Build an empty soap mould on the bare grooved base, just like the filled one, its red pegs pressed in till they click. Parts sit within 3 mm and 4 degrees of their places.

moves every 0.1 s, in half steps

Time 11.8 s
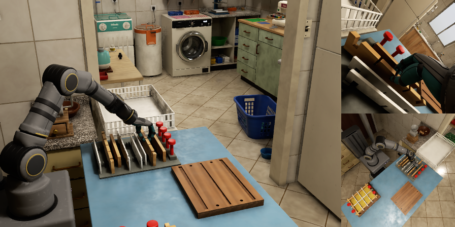C523 R473671591508600502595492529008t513529604i520550605m505550605e415584520

R504410498
R518394486
R537394472499500498500
R563418451
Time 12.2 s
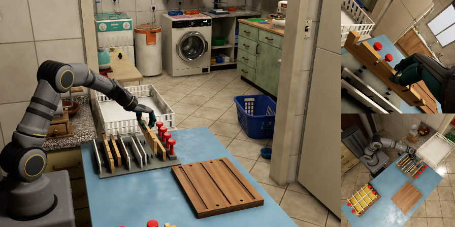C523 R475655590508600503595491529008t513529604i520550605m505550606e414580514

R587448434498500496500
R602476424
R609488420498500496500
R609496418498500496500
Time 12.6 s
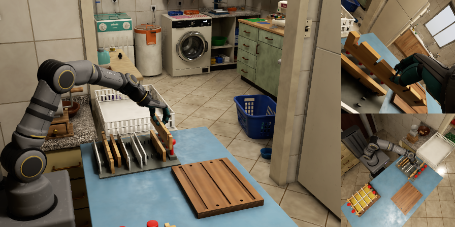C523 R491648579510599502595490530008t513529604i520550605m505550606e417578508

R610498417498500496500
R609500418498500496500
R610498417498500496500
R609498418498500496500
